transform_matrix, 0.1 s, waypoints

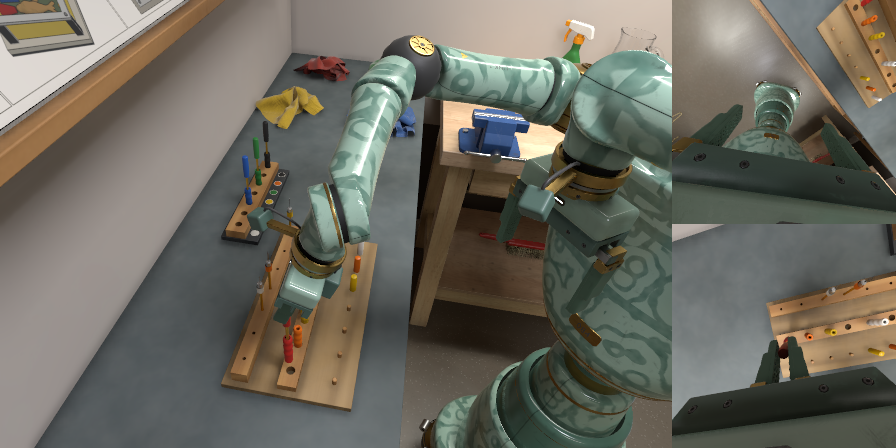R 612 -169 1045, 28 -19 -94, -57 -82 -1, 13. L 348 -2 1199, 0 0 -100, 0 -100 0, 110. Base. Camera 737 230 1587, -33 -67 -67, -91 41 4
right matrix: 0.775 -0.566 0.281 0.612 -0.534 -0.824 -0.187 -0.169 0.338 -0.005 -0.941 1.045; gripper: 0.013
left matrix: 1.000 0.000 0.000 0.348 0.000 -1.000 0.000 -0.002 0.000 0.000 -1.000 1.199; gripper: 0.110
base: 0.000 0.000 0.000

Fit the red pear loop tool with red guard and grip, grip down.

right matrix: 0.776 -0.566 0.279 0.622 -0.533 -0.825 -0.190 -0.198 0.337 -0.002 -0.941 1.053; gripper: 0.000
left matrix: 1.000 0.000 0.000 0.349 0.000 -1.000 0.000 -0.003 0.000 0.000 -1.000 1.199
base: 0.000 0.000 0.001
